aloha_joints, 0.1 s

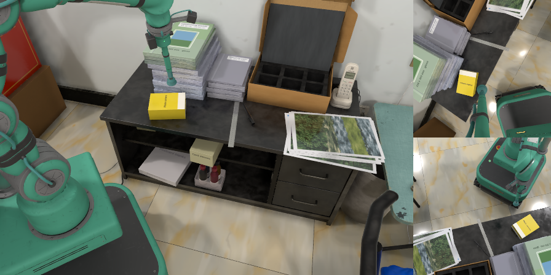R joints -21 -10 25 97 -12 68 8, 498 196 393, 14 15 -98, -14 -98 -17, 40. Torso joints 124. Camera 180 -613 994, 34 62 -71, 87 -49 -1
[-0.361, -0.176, 0.430, 1.698, -0.212, 1.184, 0.136, 1.00, 0.124]

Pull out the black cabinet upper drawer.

[-0.223, -0.215, 0.495, 1.755, -0.043, 0.999, 0.052, 1.00, 0.124]
